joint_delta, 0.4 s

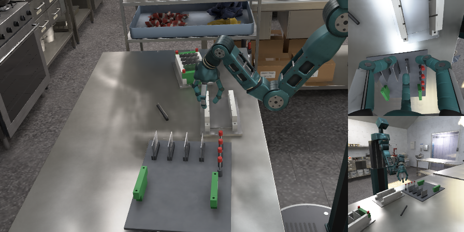R joints 6 26 117 -19 -106 -154, 506 -69 174, 4 7 -100, -75 67 2, 50, tips 0 -33 152, 29 17 153, -28 16 153. Torso joints 709. Base. Camera 490 1200 953, 9 -83 -55, -100 -7 -6

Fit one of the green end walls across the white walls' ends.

R412571416534531530500t500500500i500500500m500500500 B500500500
